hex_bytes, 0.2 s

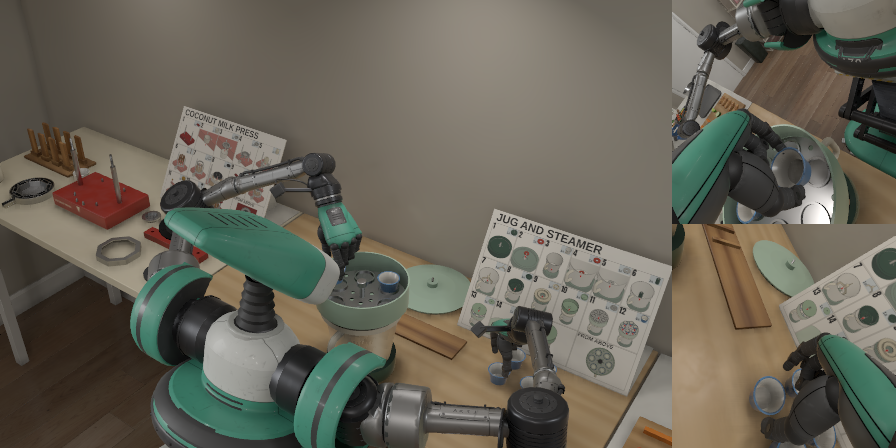R 346 1173 1265, 0 100 0, -10 0 99, 41, tips 14 8 124, 15 85 125, 6 44 74, -10 40 66, -22 39 59. L -19 948 1309, 0 100 0, -40 0 92, 27, tips 16 -17 125, 14 -73 125, 7 -45 63, -10 -43 56, -22 -42 51. Base. Camera 1234, -1 54 84, 100 2 0

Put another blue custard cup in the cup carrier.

80080080080080080091280080080080080080080080080080080080080080080082B7CE8D88037FB81EE15800800800800800800800800800800800800800800800800800800
